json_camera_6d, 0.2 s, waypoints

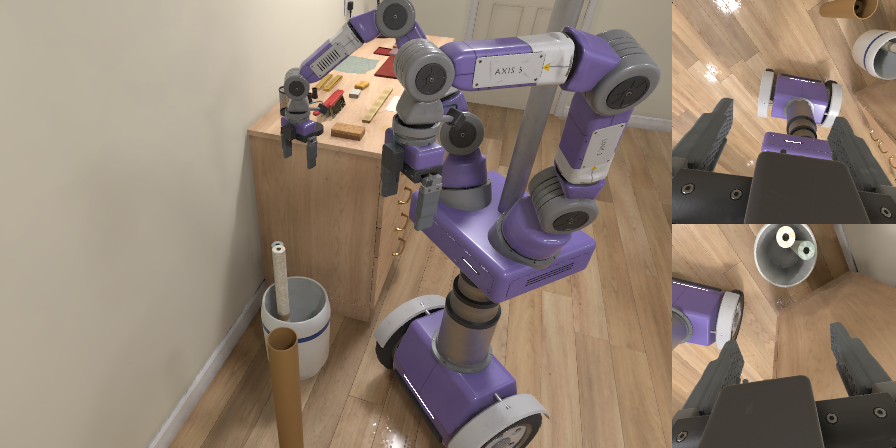R -108 -194 1359, -2 80 60, -77 -39 51, 86. L 116 -32 765, -1 80 60, -43 -55 72, 94. Camera 1604, 1 -80 -60
{"right": {"position": [-0.108, -0.194, 1.359], "rotation": [-0.640, 0.452, -0.621, -0.768, -0.394, 0.505], "gripper": 0.086}, "left": {"position": [0.116, -0.032, 0.765], "rotation": [-0.904, 0.249, -0.348, -0.428, -0.551, 0.717], "gripper": 0.094}}

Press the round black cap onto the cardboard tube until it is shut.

{"right": {"position": [-0.104, -0.240, 1.385], "rotation": [-0.633, 0.462, -0.621, -0.774, -0.394, 0.496], "gripper": 0.091}, "left": {"position": [0.116, -0.032, 0.765], "rotation": [-0.904, 0.248, -0.348, -0.428, -0.550, 0.717], "gripper": 0.094}}
